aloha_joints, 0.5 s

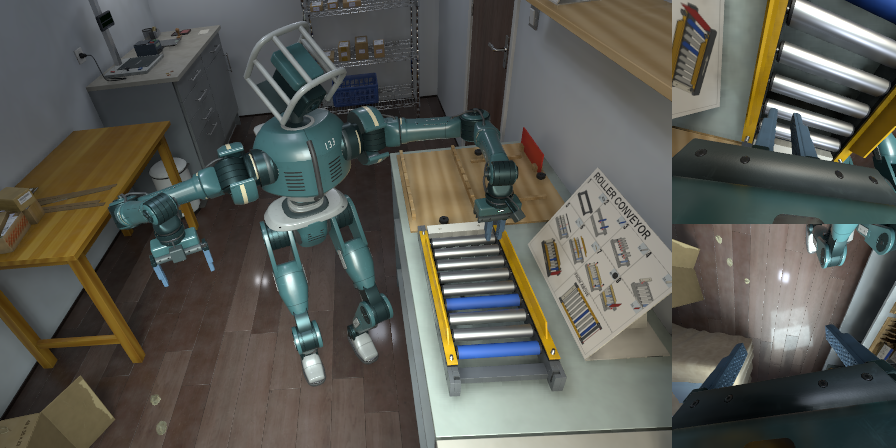R joints 135 100 -110 126 -81 114 -150, 279 -420 202, 0 0 -100, 0 100 0, 110. L joints 94 65 -92 92 -88 95 9, 465 390 132, -5 2 -100, -30 -95 0, 20. Torso joints 340. Base. Camera 1249 -288 972, -76 22 -61, 37 92 -12
[1.649, 1.138, -1.597, 1.601, -1.533, 1.663, 0.158, 0.18, 2.357, 1.740, -1.924, 2.200, -1.411, 1.984, -2.625, 1.00, 0.340, 0.000, 0.000, 0.000]

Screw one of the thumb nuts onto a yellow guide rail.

[1.628, 1.533, -1.550, 2.132, -1.472, 1.754, 0.413, 0.18, 2.357, 1.740, -1.924, 2.200, -1.412, 1.984, -2.625, 1.00, 0.340, 0.000, 0.000, 0.000]
